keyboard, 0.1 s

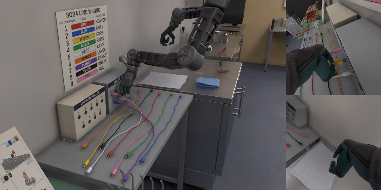R 177 407 1867, 20 98 -5, -95 21 22, 4, tips 17 33 106, 18 61 108, 6 43 74, -10 40 66. L -107 576 1388, -14 97 22, 25 -18 95, 0, tips 16 -38 105, 19 -53 108, 6 -45 63, -10 -42 56. Base. Camera 672, 0 39 92, 100 0 0

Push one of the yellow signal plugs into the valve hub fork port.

L> a2 w2
